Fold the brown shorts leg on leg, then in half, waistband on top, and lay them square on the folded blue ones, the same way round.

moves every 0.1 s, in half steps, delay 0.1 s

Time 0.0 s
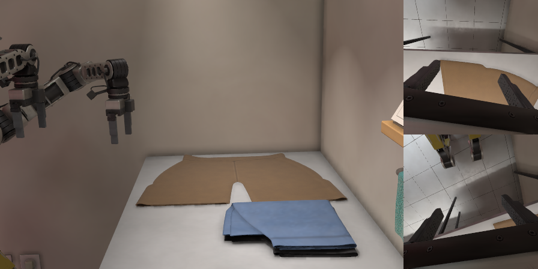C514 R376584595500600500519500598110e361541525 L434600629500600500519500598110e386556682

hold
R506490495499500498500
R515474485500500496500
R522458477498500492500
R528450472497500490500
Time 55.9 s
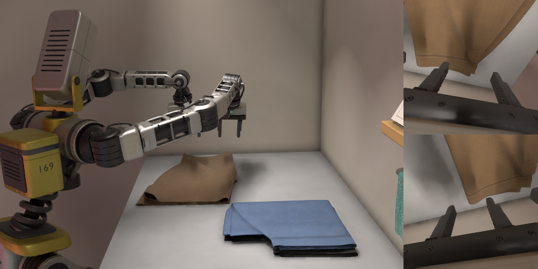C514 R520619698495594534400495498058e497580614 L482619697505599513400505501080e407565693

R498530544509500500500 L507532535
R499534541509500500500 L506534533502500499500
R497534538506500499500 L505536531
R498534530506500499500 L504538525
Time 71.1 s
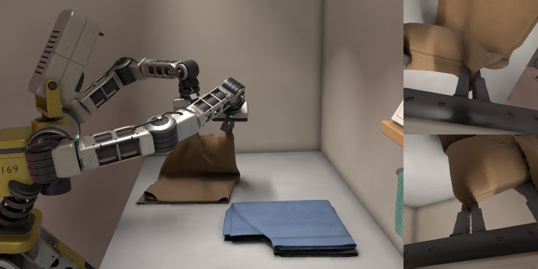C514 R518601655494571570400494497005e472581568 L489605656506600506400506502007e429554696

R501498502 L497500504
R503498501 L498500501
hold
hold
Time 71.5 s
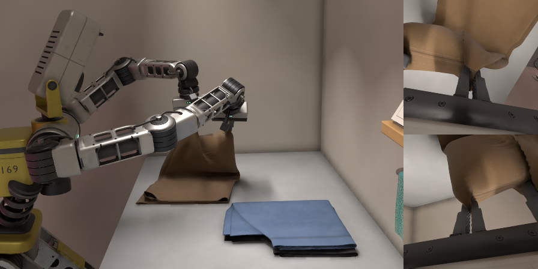C514 R518601656494571570400494497005e471581569 L489605656506600506400506502007e429554697

R504498498501500497500
hold
hold
R500502491503500501500 L498502492504500500500
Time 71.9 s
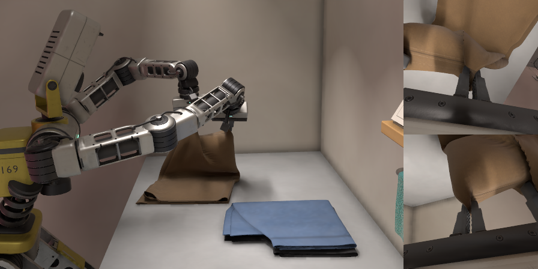C514 R518601656494571570400495497005e471581568 L489605656506600506400506502007e429554697

R499504480504500500500 L498506483506500499500
R500506470508500498500 L498508474509500500500
R499510467509500500500 L497510472511498499500
R499512464509500500500 L495512469513498500500
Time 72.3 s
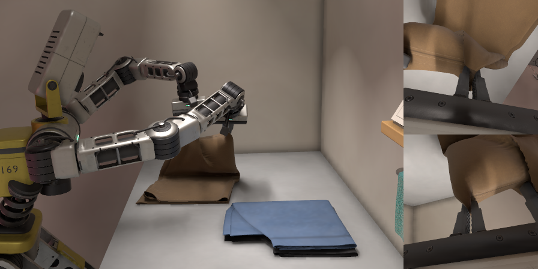C514 R517603651494567574400495496005e474586559 L489607652507599512400507502007e431553693

R500514462511498499500 L496514466513498500500
R500518457512498501500 L497516463513500500500
R499520455512500501500 L497520463513500500500
R500522457511500499500 L497522463516498501500
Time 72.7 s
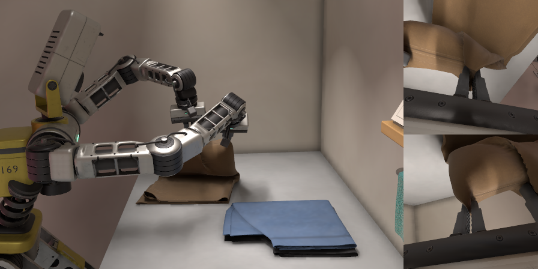C514 R517607643493561579400495495005e476593547 L488610644507597523400507502007e435552685

R500526457511500499500 L497524463518498500500
R501530454512500501500 L497526463518500500500
R501532454511500499500e490536446 L498528465518500500500
R503534458511500499500e488532450 L499530467517500502500
